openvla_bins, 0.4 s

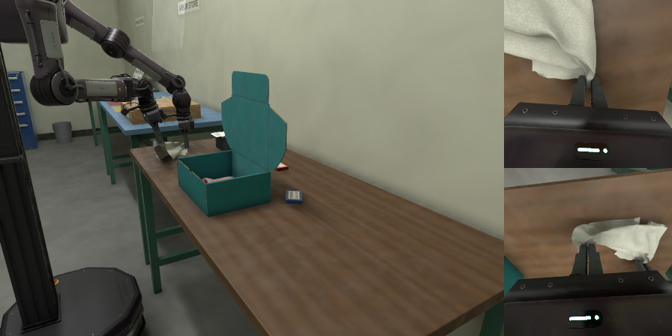R -368 -117 1359, 20 87 46, -48 -32 82, 2. L -305 -108 1599, 4 94 35, -16 -34 93, 9. Base. Camera 446, 0 -94 -33

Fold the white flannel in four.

128 128 128 128 128 128 0 128 128 128 128 128 128 1 128 128 128
